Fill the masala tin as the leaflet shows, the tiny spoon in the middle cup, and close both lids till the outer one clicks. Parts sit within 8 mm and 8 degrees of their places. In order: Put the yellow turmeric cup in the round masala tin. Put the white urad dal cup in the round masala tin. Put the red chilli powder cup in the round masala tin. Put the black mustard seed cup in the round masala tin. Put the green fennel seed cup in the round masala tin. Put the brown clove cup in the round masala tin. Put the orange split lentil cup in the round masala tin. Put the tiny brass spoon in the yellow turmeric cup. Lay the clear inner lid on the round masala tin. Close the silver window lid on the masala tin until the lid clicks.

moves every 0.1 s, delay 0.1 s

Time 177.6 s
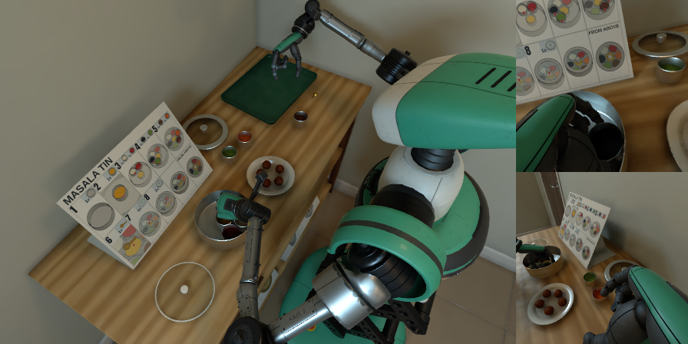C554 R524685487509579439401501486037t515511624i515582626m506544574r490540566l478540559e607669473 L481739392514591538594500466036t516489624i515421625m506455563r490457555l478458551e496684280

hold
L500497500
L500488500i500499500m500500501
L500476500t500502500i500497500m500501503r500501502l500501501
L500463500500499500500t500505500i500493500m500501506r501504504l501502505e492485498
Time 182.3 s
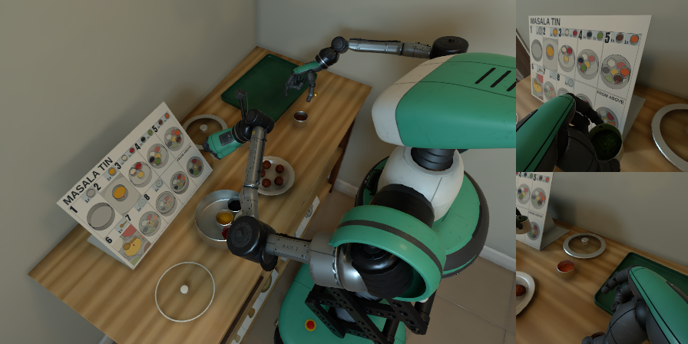C554 R536713491482587453407501537045t515506624i515588626m506544574r490540566l478540559e641654469 L467712427482590540592500540033t515487624i514423625m506456564r491460558l479460552e495684334

R513532502504517498500 L505508449500490499500
R510525501503514498500 L506510450499490500500e499509463
R507517500502510499500 L507511450499491500500r500499499l500499499e500507463
R504508501502505500500 L508512452499491500500e502508463
L507513455499491499500e504508466
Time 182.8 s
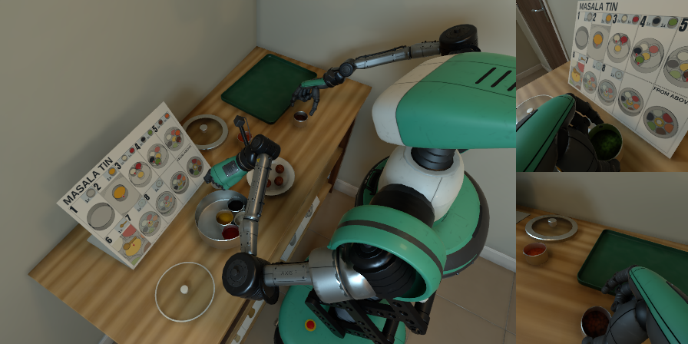C554 R541728492473590464421501561045t515506624i515588626m506544574r490540566l478540559e644646468 L469715400475590537583500555034t515487624i514423625m506455562r490459557l478459551e494690314

L506510464499493499500e504505472
L504507474500495500500e503501479
R500500500 L502504486e501499489
hold
hold
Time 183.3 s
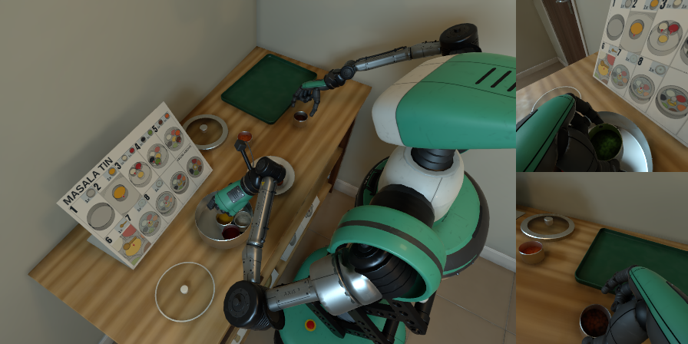C554 R542728492473590466422500562045t515506624i515588626m506544574r490540566l478540559e644646468 L471720383472590534577500564034t515487624i514423625m506455562r490458556l478458551e495692301

L500500500
L500501501
L496505508
L492510515
L489513520
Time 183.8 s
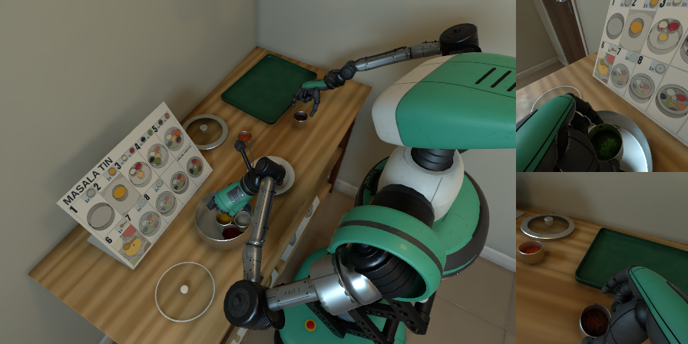C554 R542728492473590466421500562045t515506624i515588626m506544574r490540566l478540559e644646468 L471721385472590534577500564034t515487624i514423625m506455562r490458556l478458551e495692302

L489515521
L493516514
L497517506500500500500t500484498r500499500
L499519501
L500522499e503504498
